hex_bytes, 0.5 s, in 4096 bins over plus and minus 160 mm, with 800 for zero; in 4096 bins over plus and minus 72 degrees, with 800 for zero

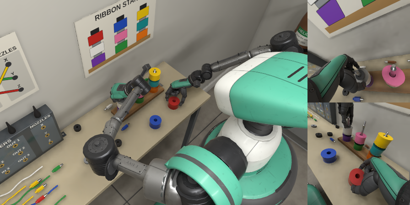R 170 1050 807, -14 93 -34, -93 0 37, 34, tips 15 13 124, 15 79 125, 6 44 68, -10 40 61, -21 40 55. L -74 967 750, 7 98 16, 93 0 -37, 30, tips 15 -15 124, 15 -78 125, 7 -44 73, -10 -40 64, -21 -39 57. Base. Camera 1081, 5 80 60, 100 -7 0

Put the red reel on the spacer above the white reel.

86781071B800800800CDB80080080080080080080080E7E07F58167F07FB8137E87E47F57427FB7FF819AF18008008008008008008008008008008038127FB7F5814800800800
